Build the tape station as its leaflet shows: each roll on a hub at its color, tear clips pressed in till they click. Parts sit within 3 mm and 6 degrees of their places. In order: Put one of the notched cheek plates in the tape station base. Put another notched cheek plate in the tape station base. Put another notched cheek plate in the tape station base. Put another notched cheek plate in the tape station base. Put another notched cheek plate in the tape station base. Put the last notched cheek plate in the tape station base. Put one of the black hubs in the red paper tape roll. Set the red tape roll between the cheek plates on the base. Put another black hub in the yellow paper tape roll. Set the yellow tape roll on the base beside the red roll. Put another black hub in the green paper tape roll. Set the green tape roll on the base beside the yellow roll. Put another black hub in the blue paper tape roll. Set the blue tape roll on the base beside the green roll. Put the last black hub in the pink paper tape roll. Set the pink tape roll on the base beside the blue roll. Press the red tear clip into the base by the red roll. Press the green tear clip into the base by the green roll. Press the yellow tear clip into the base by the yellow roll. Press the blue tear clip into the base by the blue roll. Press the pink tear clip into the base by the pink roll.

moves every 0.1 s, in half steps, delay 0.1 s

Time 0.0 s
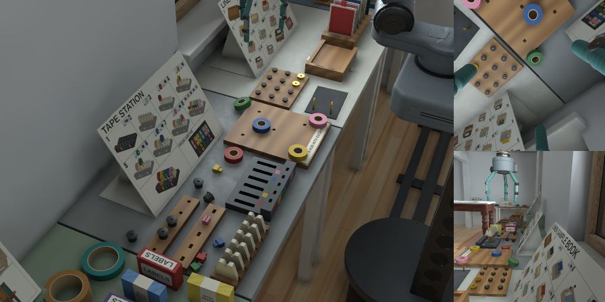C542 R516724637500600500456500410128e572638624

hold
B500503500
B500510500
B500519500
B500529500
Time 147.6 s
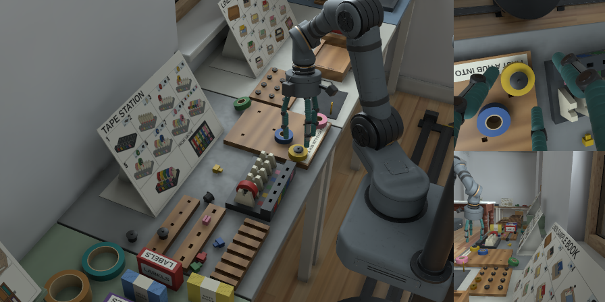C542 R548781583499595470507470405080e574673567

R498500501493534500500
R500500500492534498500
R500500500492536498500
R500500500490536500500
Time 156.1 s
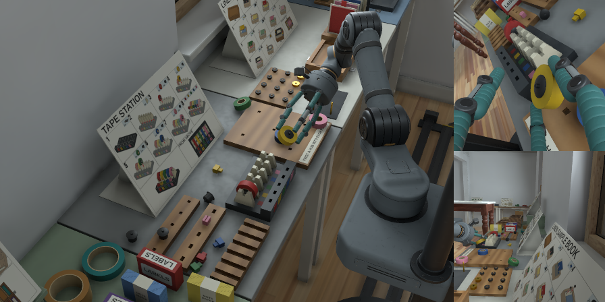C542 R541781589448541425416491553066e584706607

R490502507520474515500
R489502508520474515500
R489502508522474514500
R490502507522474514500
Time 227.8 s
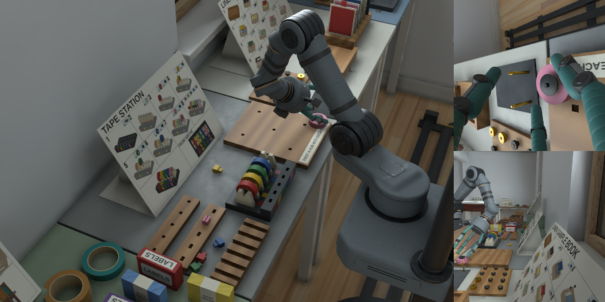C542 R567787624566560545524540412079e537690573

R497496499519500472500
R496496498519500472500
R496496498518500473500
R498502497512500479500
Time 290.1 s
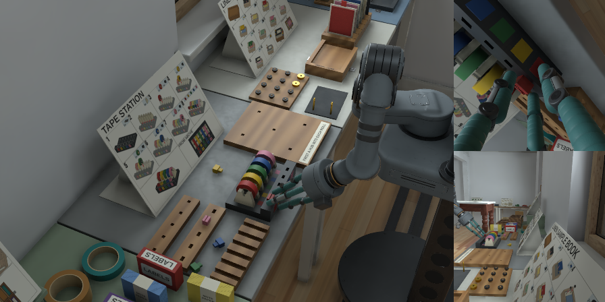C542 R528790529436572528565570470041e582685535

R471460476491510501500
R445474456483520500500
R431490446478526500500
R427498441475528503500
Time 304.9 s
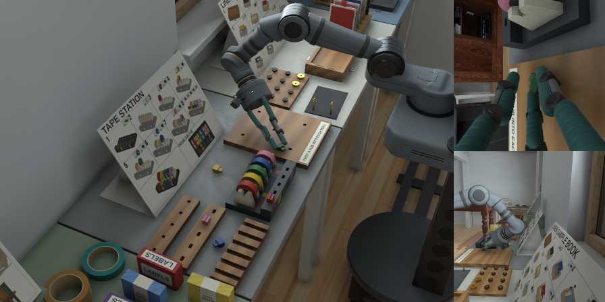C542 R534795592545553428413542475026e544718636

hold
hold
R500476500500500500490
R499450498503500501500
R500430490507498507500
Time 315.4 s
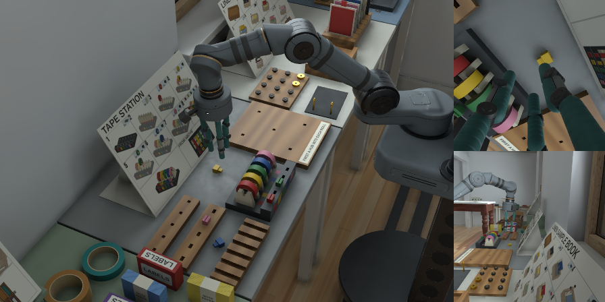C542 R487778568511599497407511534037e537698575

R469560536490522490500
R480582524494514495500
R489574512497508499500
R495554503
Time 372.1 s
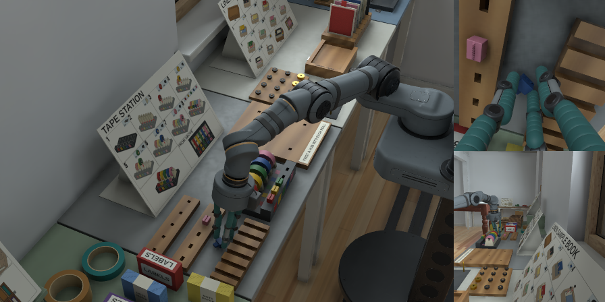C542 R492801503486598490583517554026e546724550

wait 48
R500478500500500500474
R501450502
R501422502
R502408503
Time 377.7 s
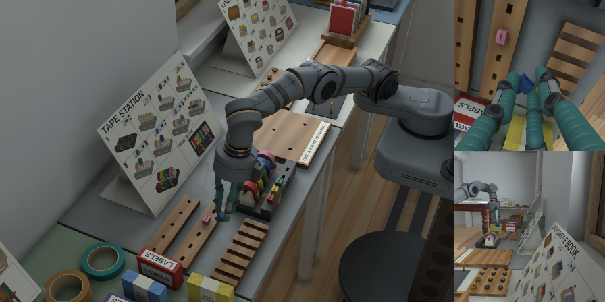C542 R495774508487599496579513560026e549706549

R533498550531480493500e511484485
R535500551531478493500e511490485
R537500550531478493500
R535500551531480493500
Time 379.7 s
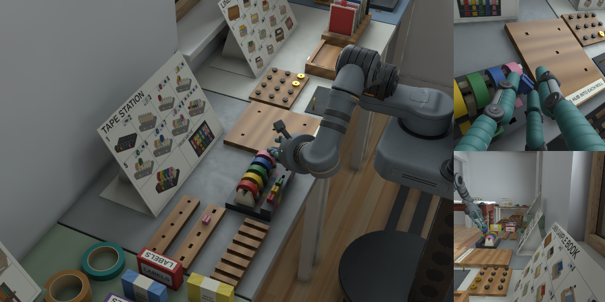C542 R531772562471554579512420559026e574694545

R532496546530480494500
R532498546530480494500e532512497
R532498546529482492500
R532500546529482492500
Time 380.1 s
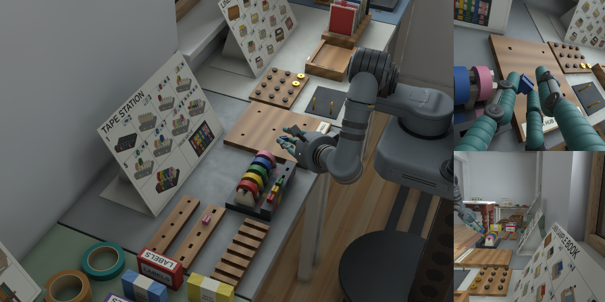C542 R539771574458535584499407538026e581697543

R531516544529480492500
R530536543527482493500
R523564533521488495500
R514584520512492496500e514588468
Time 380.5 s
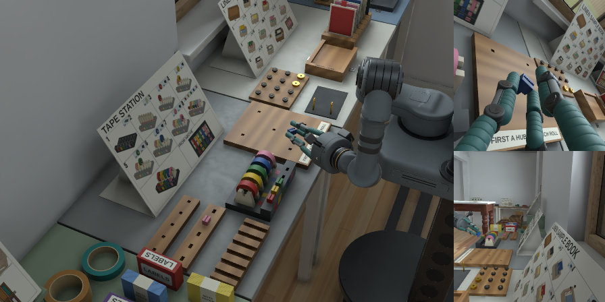C542 R545776582448520583492402519026e587708536

R508576509505496497500
R503556505
R500530500
hold
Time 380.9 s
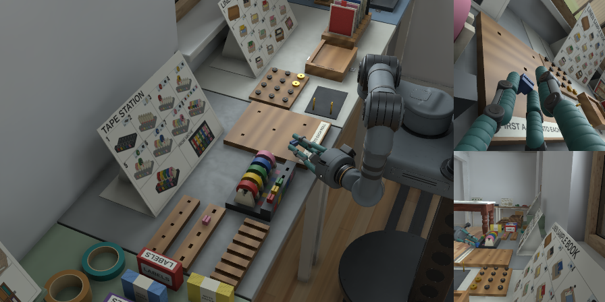C542 R546791584446517582490401514026e588721532

hold
hold
hold
hold
hold
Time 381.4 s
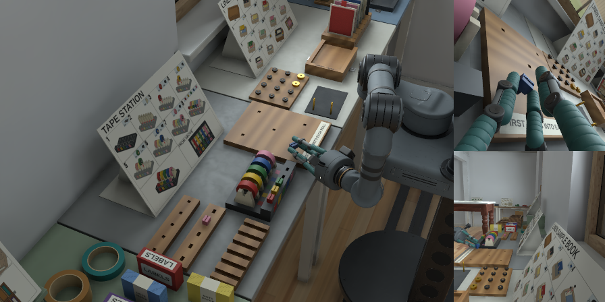C542 R546791584446518582490402514026e588720533

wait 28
R500506500496500498500
R500512500492498496500
R500512500
R500510500
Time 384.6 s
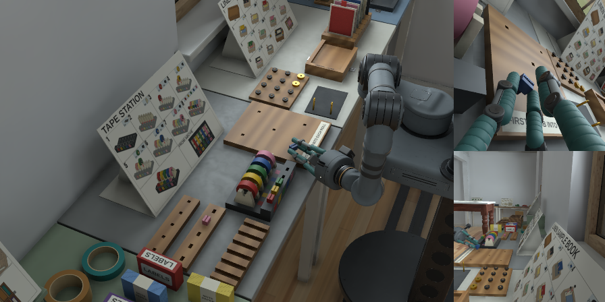C542 R546793584445521581488402518026e588719534

hold
hold
R500502500499500498500
hold
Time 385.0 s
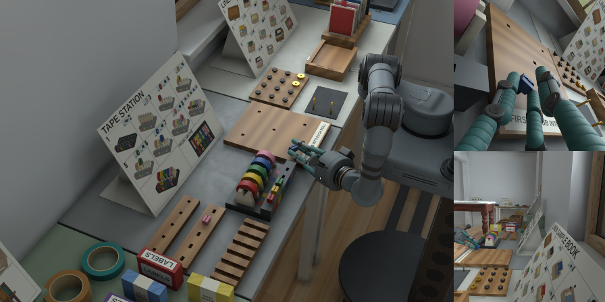C542 R546794584445521581488402518026e588720534

hold
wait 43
R498498501500500500517
R498494501
hold
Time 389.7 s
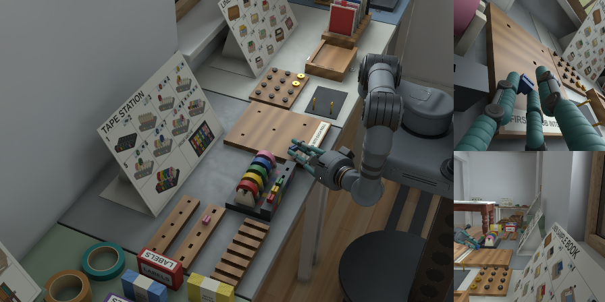C542 R546793584446521581488402518034e588719534

R500494500
R500480500
R497464499498502501488
R499462503496510501500
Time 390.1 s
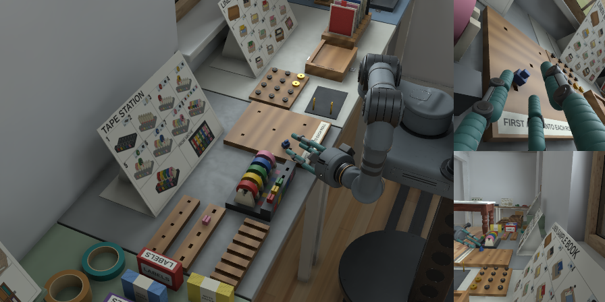C542 R546789584446522581488402518042e588715535

R499470503494516502500
R499484503490524502500
R499496503488530504500
R499502506486532505500
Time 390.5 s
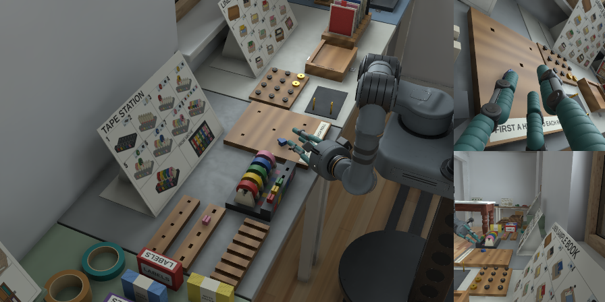C542 R546785585461528588493404528031e581708539

R499504506485532503500e459492526
R501502504485532503500
R501500504486532505500
R499502503486532505500
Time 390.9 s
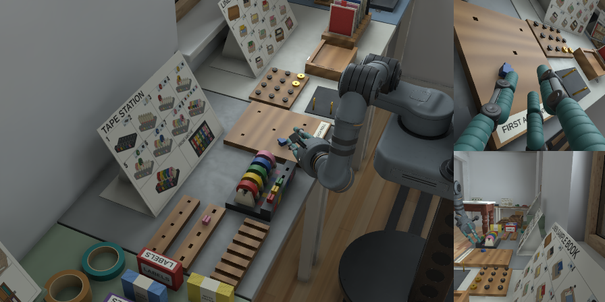C542 R546785586483538591504408539031e572706545

R499502503487532502500
R501502504487532502500
R499502506485532503500
R499502503485532503500
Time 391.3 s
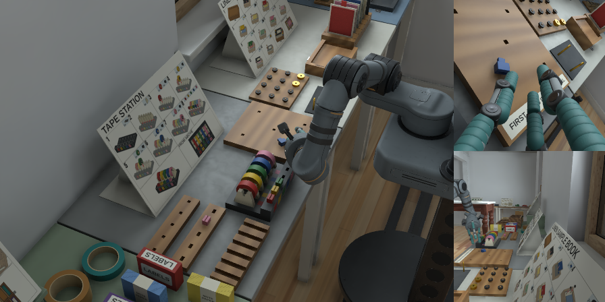C542 R546785587508549587519414547031e564704551

R499502503485532503500
R499502503486532505500
R499502503486532505500e476502539
R499502503485532503500
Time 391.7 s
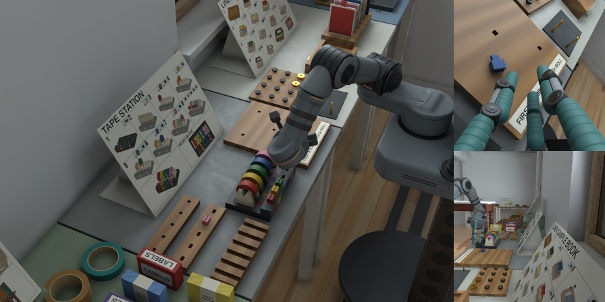C542 R546786587524557578531419549031e558703559

R499504503485532503500
R498504501485532503500
R500502500485532503500
R500500500485532503500
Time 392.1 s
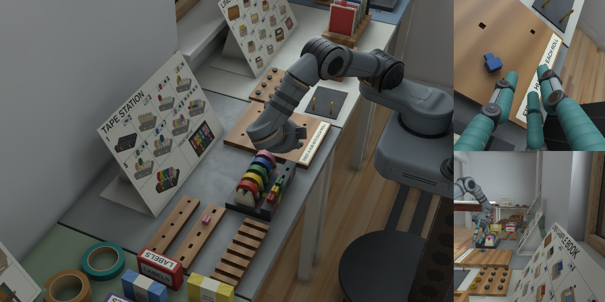C542 R545786587541566563545425549031e553702568

R498500501485532503500
R498502501485532503500
R497504499485532503500
R497506499490524502500
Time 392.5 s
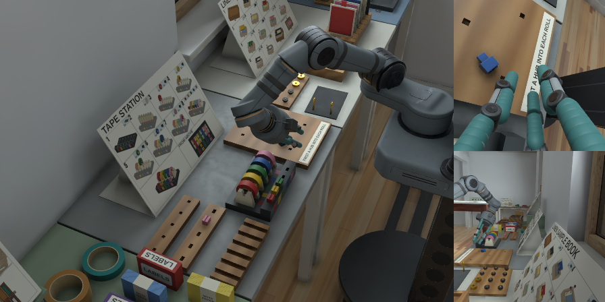C542 R545787587553573543558432544031e550701578

R500508500494516502500
R502504499496508501500
R500500500
hold
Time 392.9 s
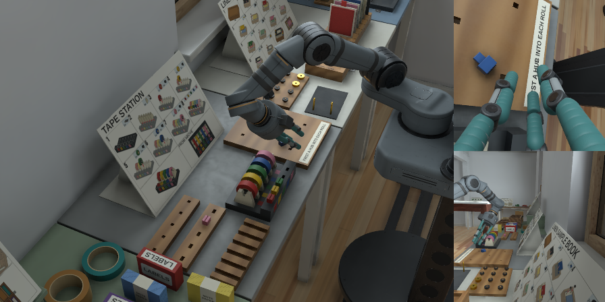C542 R545787587555575537562434542031e549701581

hold
R498496501502494499505
R498494504504486499500
R497494507509476499500
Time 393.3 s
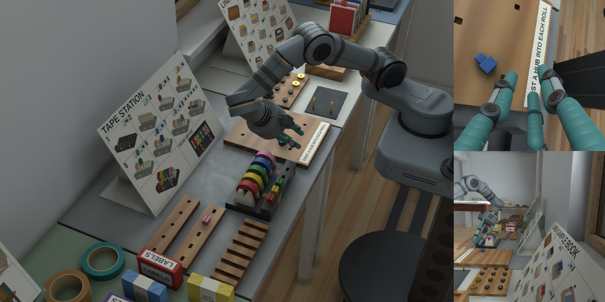C542 R544787587553574540560433544036e550700579

R497498507510468498500
R496500508510466498500
R495498511509466499500e517506471
R494498509508466497500
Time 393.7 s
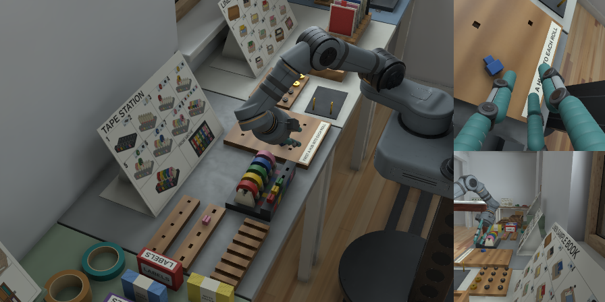C542 R544786589542570558547429552036e553700572

R496498508510466498500
R493498507510466498500
R493498507510466498500
R496498508510468498500
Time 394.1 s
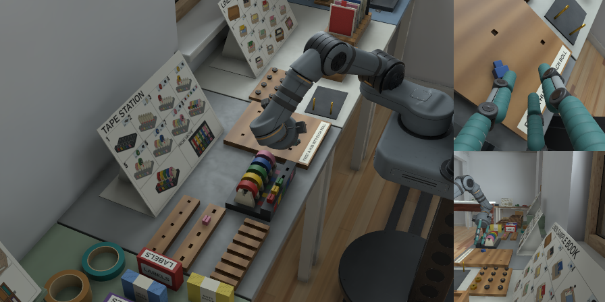C542 R542786591524564573529423557036e557700566

R496500508509468499500
R493500507509466499500
R493498507510466498500
R495498506509466496500
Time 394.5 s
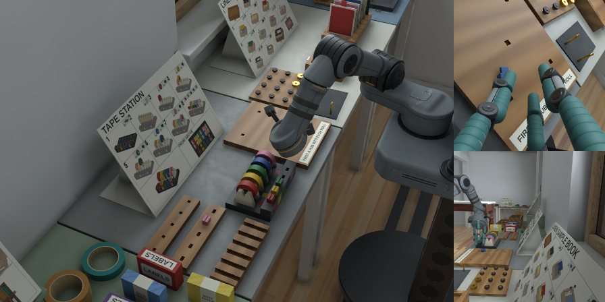C542 R541786593507558581515419557036e563699562

R495498506508468497500
R495498506509468499500
R495500506510466498500
R493500505510466498500e537502494
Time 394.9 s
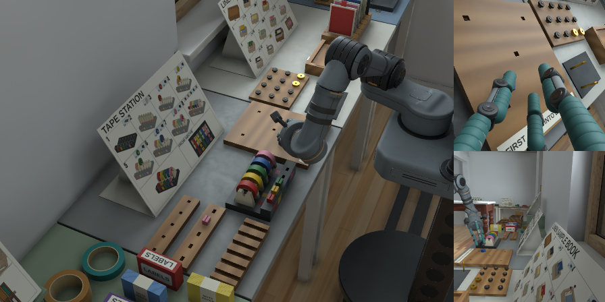C542 R540786595484551584497414551036e569698559

R493498505509466499500
R496500505508468497500
R493500505509468496500
R493500505510468498500
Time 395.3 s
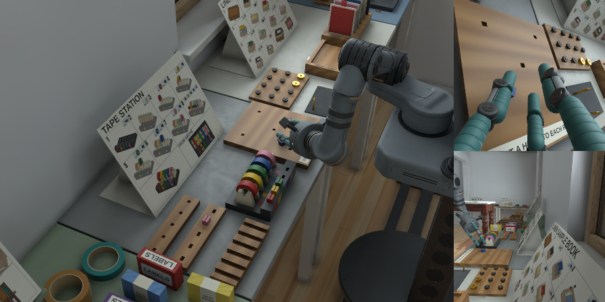C542 R538786596466546582485411544036e577698557

R496502505509468499500
R498516504506478498500
R498528501503488498500
R498522501
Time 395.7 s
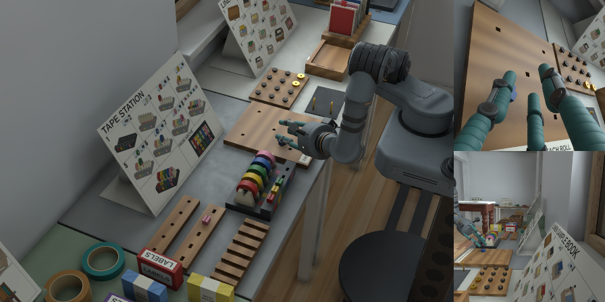C542 R538789596452542577477409535036e581701555

R500508500
hold
hold
R500506500498500501500
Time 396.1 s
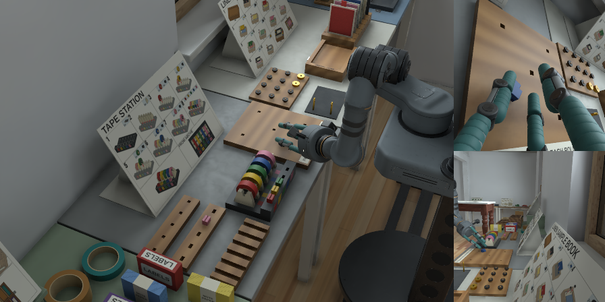C542 R538790596452543577477410536036e581702555

R499514503499498503500
R498518501
R500518500e500516500
R501516497
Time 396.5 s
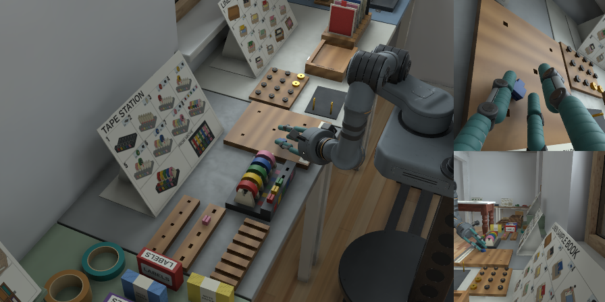C542 R537794597451542576477409536036e580705554

R502512499
hold
hold
hold
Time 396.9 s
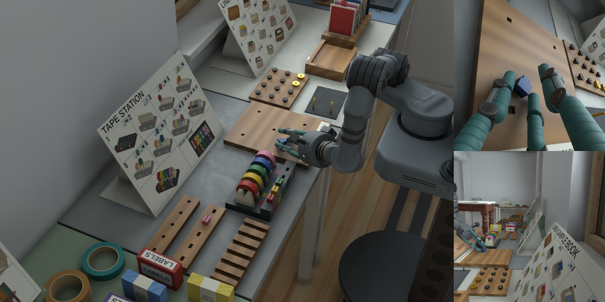C542 R538795596451542576477409536036e580707553

R500500500498500501483
hold
hold
hold
hold
